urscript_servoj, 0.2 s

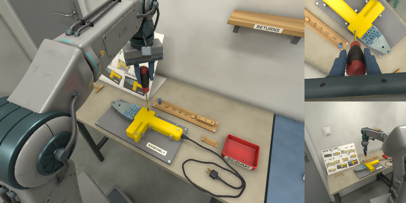R joints 8 10 29 78 -5 93 -37, 487 120 215, 0 0 -100, -84 54 0, 32. Torso joints 254. Camera 192 -193 567, 49 46 -74, 67 -74 -3
servoj([0.1401, 0.1737, 0.4997, 1.3604, -0.0849, 1.6273, -0.6521])
rq_move(180)
set_torso([0.254])

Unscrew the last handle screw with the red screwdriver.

servoj([0.1807, 0.1743, 0.5509, 1.3728, -0.0900, 1.6261, -1.1916])
rq_move(202)
